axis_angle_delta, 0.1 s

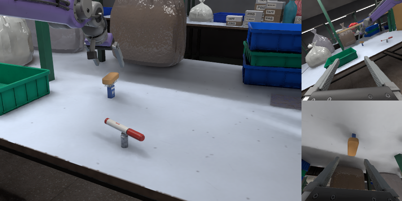R 670 -667 130, 57 -33 -76, 50 86 0, 80. L 395 24 218, 56 -83 -9, -81 -51 -29, 80. Camera -337 -491 389, 89 -29 -36, -31 -95 1

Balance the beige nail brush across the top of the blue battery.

right position: -1.5 1.0 3.5; gripper: 8.0
left position: 0.0 0.0 0.0
